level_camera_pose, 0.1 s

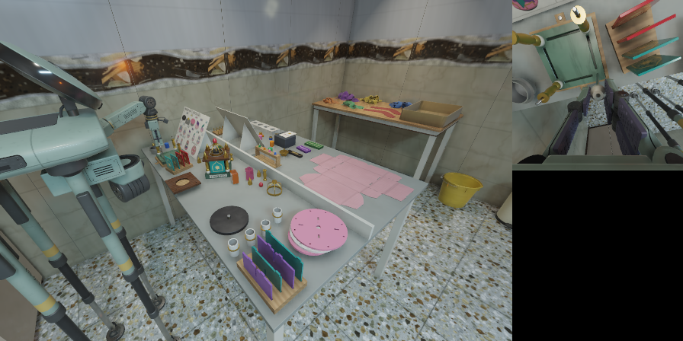R -628 503 1238, 0 100 0, 38 0 -92, 22. Base. Camera 663, -2 51 86, 100 4 0
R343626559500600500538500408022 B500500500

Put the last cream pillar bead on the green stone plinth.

R343633560500600500538500408014
